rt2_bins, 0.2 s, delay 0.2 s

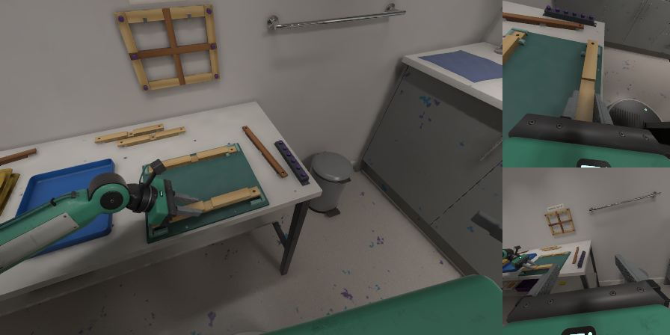R 251 -483 246, 95 29 -9, 28 -96 -4, 110. L 506 53 50, 10 -75 -66, -99 -14 0, 29. Base. Camera 130 -18 572, 67 -15 -72, -22 -97 0

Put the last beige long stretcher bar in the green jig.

0 128 128 128 128 128 128 0 128 128 123 127 129 126 255 128 128 128
